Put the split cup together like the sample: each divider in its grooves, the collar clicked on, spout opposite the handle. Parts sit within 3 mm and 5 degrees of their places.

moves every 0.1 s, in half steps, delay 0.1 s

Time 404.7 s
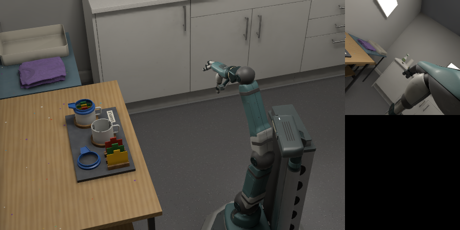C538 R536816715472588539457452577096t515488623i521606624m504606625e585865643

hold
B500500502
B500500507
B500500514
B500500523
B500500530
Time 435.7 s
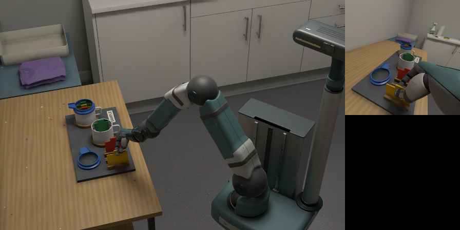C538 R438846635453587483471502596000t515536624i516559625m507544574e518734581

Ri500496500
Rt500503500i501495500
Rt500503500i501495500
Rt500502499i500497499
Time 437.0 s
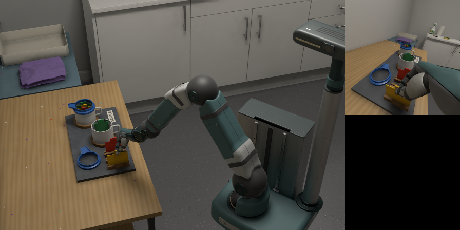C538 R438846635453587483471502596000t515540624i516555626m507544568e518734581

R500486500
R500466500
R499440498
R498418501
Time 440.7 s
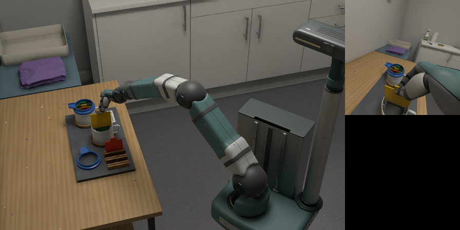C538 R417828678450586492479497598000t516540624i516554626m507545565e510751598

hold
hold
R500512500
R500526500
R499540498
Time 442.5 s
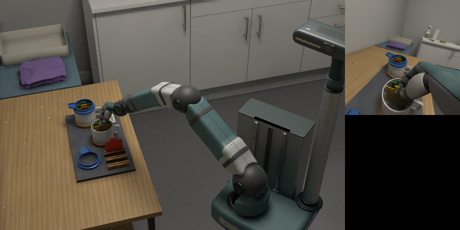C538 R417844678450586492479497598000t516539624i516555626m507545565e506757601

R500482496t500493500i499507499m500500502
R502466495498502501500i499507499m500498504
R516450482i500504500m500499503
R533446465496502500500i500501500m500498505
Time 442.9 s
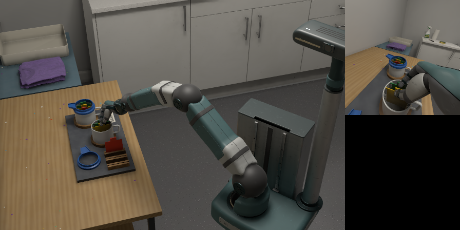C538 R417841677450586492479498598004t515533624i516561625m507545567e507755600

R554460443496502500500
R567488427496502500500m500499504
R570508423496502500500
R564516430m499500502
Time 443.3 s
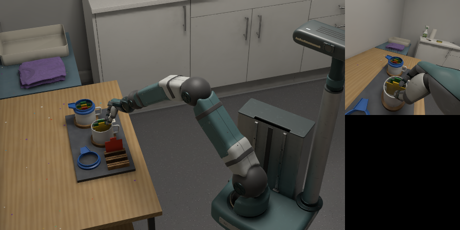C538 R427833667449586490481500598005t515532624i516562625m507542571e515742592

R546522448497500497500m499501502
R526528469
R510522487
R502514495
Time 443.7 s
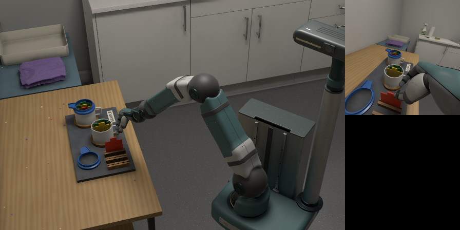C538 R437837656450586489482502598005t515532624i516562625m506543574e519736587

R499506498
hold
R500502500
hold
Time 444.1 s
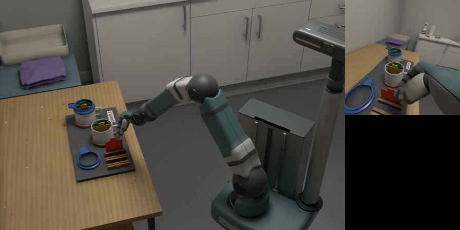C538 R437839655450586489481502598005t515532624i516562625m506543574e519737587

R500500500
hold
R498500501
R490504498
R482510494500498500500
R478520494500496500500
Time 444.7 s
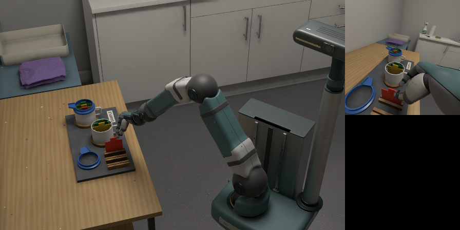C538 R436840655450586488481502598005t515532624i516562625m506543574e518738588

R480528493
R483528496500498500500
R490522498
R495512498
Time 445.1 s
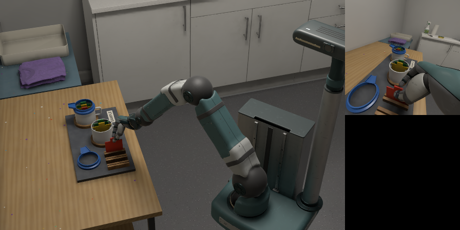C538 R432845654451586487479503598005t515532624i516562625m506543574e515741589

hold
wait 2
Rt500505500i500496500
hold
R500500500i500496500
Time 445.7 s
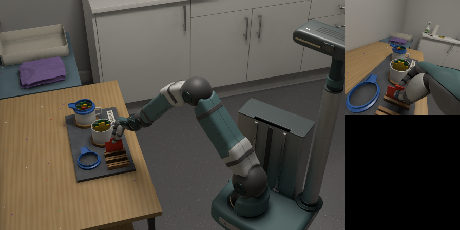C538 R432846654450586487479502598005t515533624i516562625m506543574e514741590

Rt500505500i501496500
Ri501496500
Rt499504500i500496500
Rt499505500i500496500
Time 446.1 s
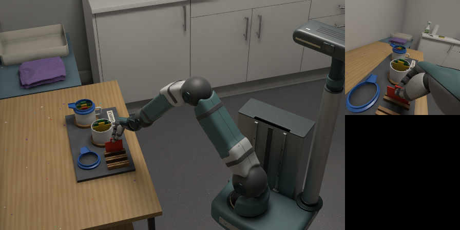C538 R432846654450586487479502598000t516539625i516556625m506543574e514741590

Rt500503499i500497499
Rt501506497i501494497m500500497
hold
Rt501508498i501492498m500500497
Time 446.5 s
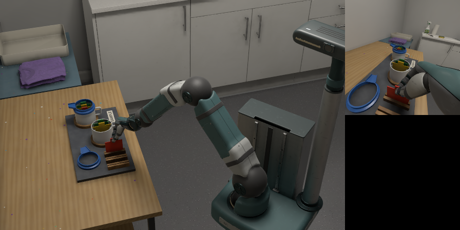C538 R432846654450586487479502598000t515540625i516555625m506543574e514741590

Rm500500497
Rm500500497
Rm500500497
hold
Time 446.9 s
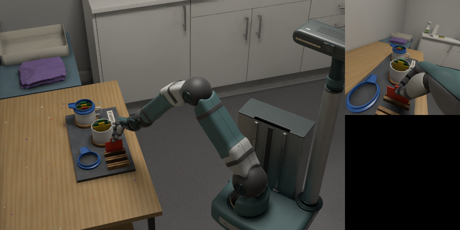C538 R432846654450586487479502598000t515540625i516555626m506544569e514741590

Rm500500497
R500492500
R500478500
R500456500m500501498
R500432500
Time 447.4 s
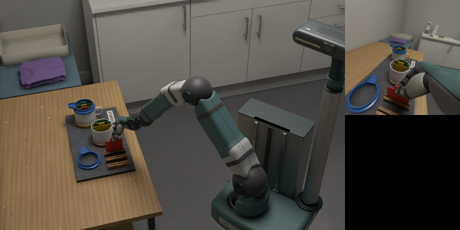C538 R432843654450586487479503598000t515540625i516555626m506544566e516740588

R499414503
R496400506
R481410523
R463436550500502500500
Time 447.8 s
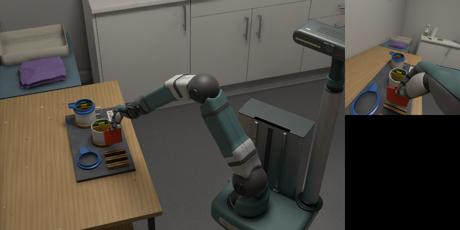C538 R432828655450586487479502598000t515540625i516555626m506545565e520735584

R447468574
R443492580500504500500
R454508567
R472520542
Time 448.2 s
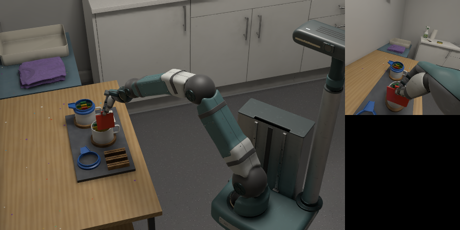C538 R423819667451586488481503598000t515540625i516555626m506545565e516740590

R487524521
R497516508
R501510502
R500506500
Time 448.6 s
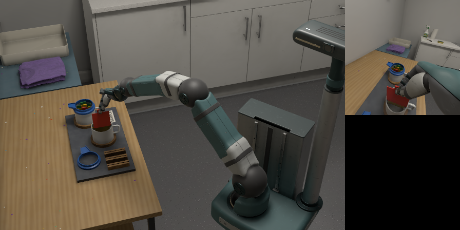C538 R419823673450586488481502598000t515540625i516555626m506545565e512746594

R500504500
R500502500
hold
hold
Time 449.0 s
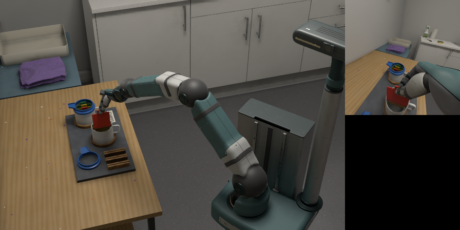C538 R419824673450586489481502598000t515540625i516555626m506545565e512747594

hold
R499502498503500501500
R501504497505498502500
R501506497
R500508500
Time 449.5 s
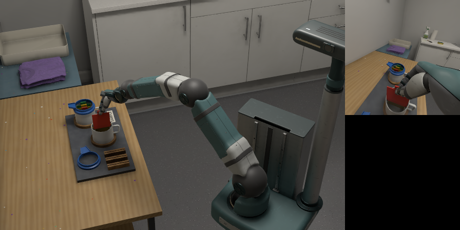C538 R419825673450586490480500598000t515540625i516555626m506545565e512746594

R500512500
R500514500
R500514500
R500512500
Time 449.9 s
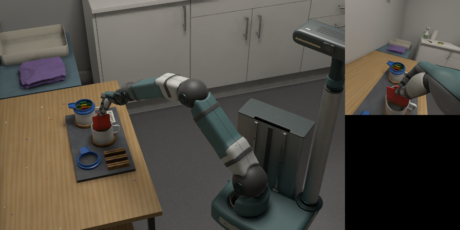C538 R419828673449586490480500598000t515540625i516555626m506545565e511747595

hold
hold
hold
R500492500
R500486500
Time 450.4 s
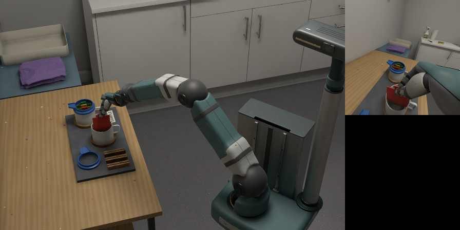C538 R419828673449586490480500598000t515540625i516555626m506545565e511747595

R500480500
R500480500
R500484500
R500490500
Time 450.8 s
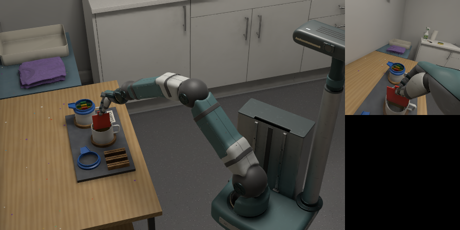C538 R419825673449586490480500598000t515540625i516555626m506545565e512746594

R499494498
R499496498
hold
hold
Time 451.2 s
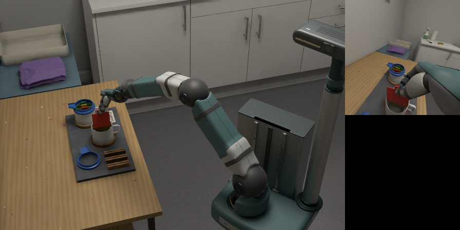C538 R419824673449586490480500598000t515540625i516555626m506545565e512746594

hold
R500502500
R498504501
R498510501
R500512500
R501514497
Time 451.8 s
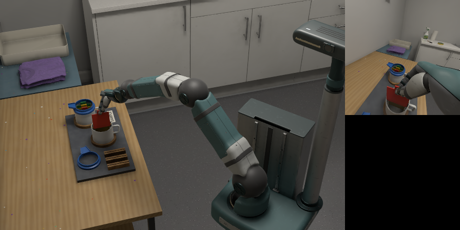C538 R418825673449586490480500598000t515540625i516555626m506545565e511747594

R500514500
R500514500
R500512500
R500508500
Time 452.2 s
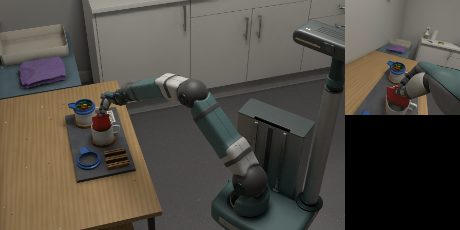C538 R418828673449586490480500598000t515540625i516555626m506545565e511747595

hold
R500500500
hold
hold
hold
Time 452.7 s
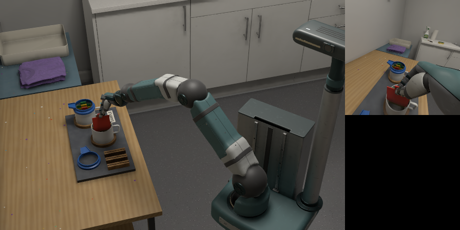C538 R418829673449586490480500598000t515540625i516555626m506545565e511748595

R500512500501502502500
R501524502499502503500
R501538502499502503500
R501546502
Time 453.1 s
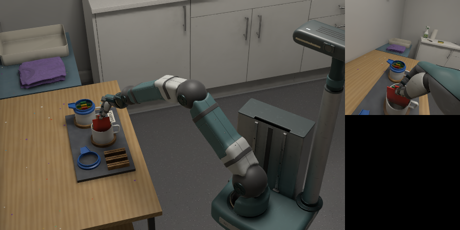C538 R418833673448585490481500598000t515540625i516555626m506545565e510749596

R502552499
R500548500
R500538500
R500526500
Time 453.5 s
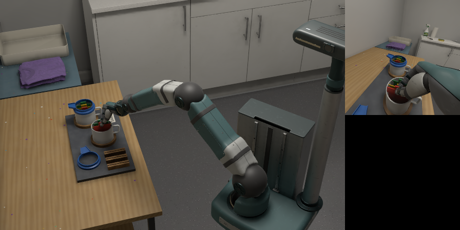C538 R418841673448585490482500598000t515540625i516554626m506545565e508752598

R500514500
hold
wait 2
R502498499t501504499i501496499
Rt500499500i500499500
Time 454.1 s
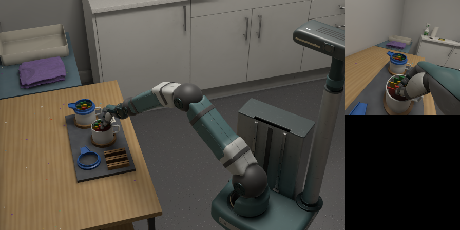C538 R418844673448585490482500598000t515540625i516554626m506545565e507754599

R501498497t500498500i500502500
R500498496t500496500i499504500
R500492496501496497500t500490499i499511499m500500502
R500484496506492493500t500479499i499523498m500499505
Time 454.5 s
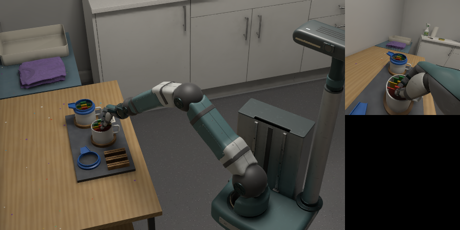C538 R419844673448585490481500598000t515537625i516557626m506545564e508753598

R499472498511486489500t500470499i499530499m500500504
R497464497514480486500t500464500i500538499m500499506
R493462494516476482500t500470499i501537496m500500505
R490464487518472482500i501520498m500499505
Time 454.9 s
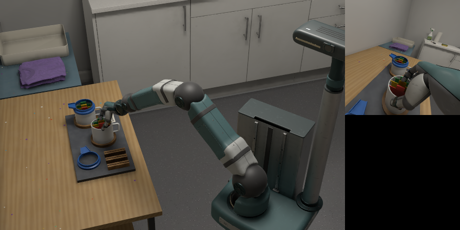C538 R419839672455589491473495596042t515509625i515588626m506544569e508751597

R490472480518472482500i500504500
R487478475518472482500i500495502m500500501
R482486468516470482500
R480492463517470484500i500498501
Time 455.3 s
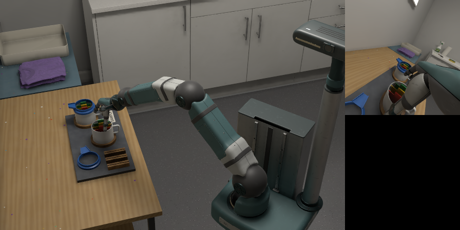C538 R417833668470595496451488586069t515490624i515605624m506543574e508749594

R479496461517470484500
R481500460517470484500
R481502460517470484500
R481506460517470484500
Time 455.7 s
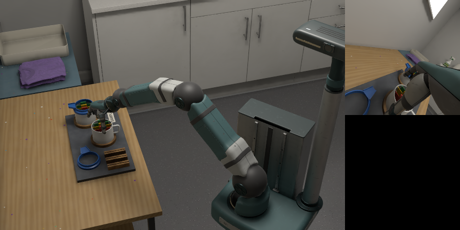C538 R414832662480598502434485574068t515490624i516603625m506543574e507748591

R482510462518470486500
R483514464518470486500
R483518466518470486500
R484522468518470486500
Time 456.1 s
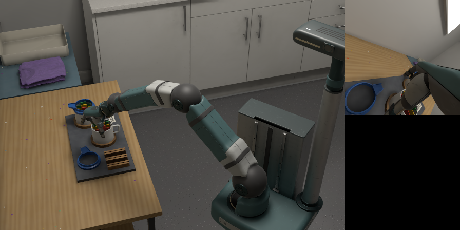C538 R411834655489599511419485556068t515490624i516603625m506543574e505748588

R488526470518472486500
R488526470518472486500
R488530472520470485500
R489534474520470485500
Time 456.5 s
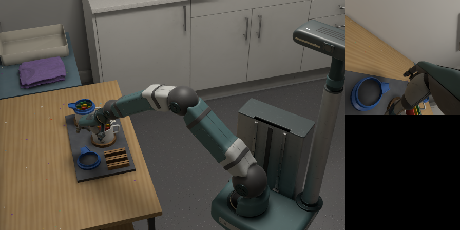C538 R408839649496597523408487536068t515490624i516603625m506543574e503749587

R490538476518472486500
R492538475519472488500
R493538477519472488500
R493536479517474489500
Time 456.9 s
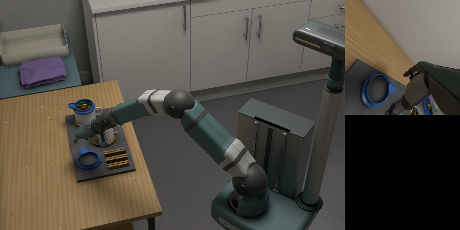C538 R406847644499593537401494512068t515490624i516603625m506543574e499752585

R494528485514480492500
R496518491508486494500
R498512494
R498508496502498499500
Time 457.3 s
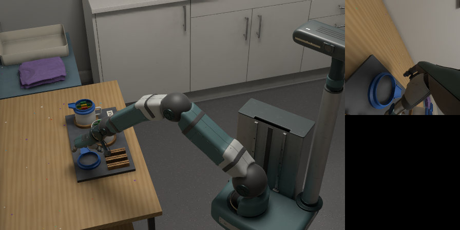C538 R405852642500589545400500499068t515490624i516603625m506543574e497754585

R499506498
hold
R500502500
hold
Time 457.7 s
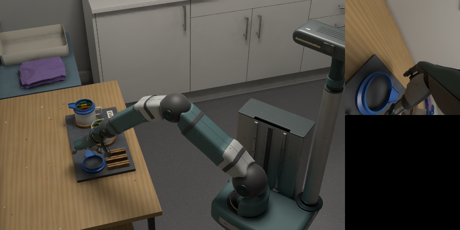C538 R405853642499589545400500499068t515490624i516603625m506543574e497755585

hold
hold
R505498496497502499500
R511496491494506500500
R519494483489510500500
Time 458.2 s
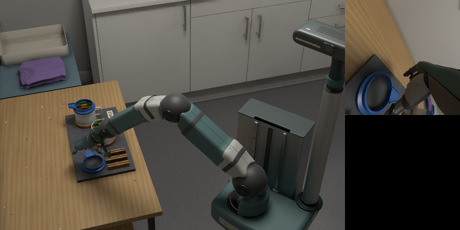C538 R406854641500590544400500500068t515490624i516603625m506543574e497754585

R524494479487512501500
R521494483489510500500
R516496487491508499500
R510502492
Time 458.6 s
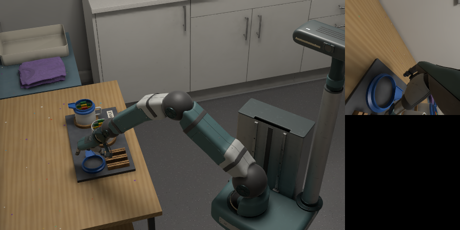C538 R409852638502593538400499506068t515490624i516603625m506543574e499751584

R503504497
R500504500
R498504501
hold
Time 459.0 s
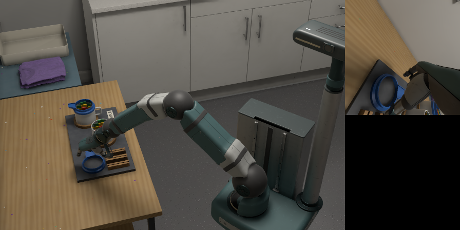C538 R411853637503593536400500508068t515490624i516603625m506543574e499750584

hold
hold
R502510499502498499500
R502520499504496500500
R501532497504496500500
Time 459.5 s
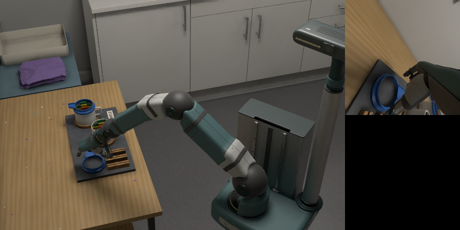C538 R410854637503593536400500508068t515490624i516603625m506543574e499751584

R499534498504496500500
R499532498
R500524500
R502514499
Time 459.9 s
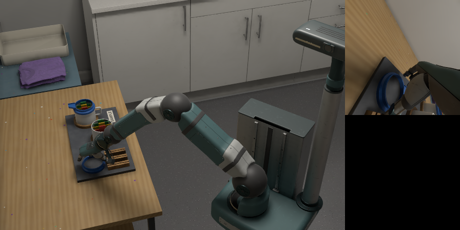C538 R410861637502592539400500505068t515490624i516603625m506543574e497754585

hold
hold
hold
Rt500508501i500495501
hold
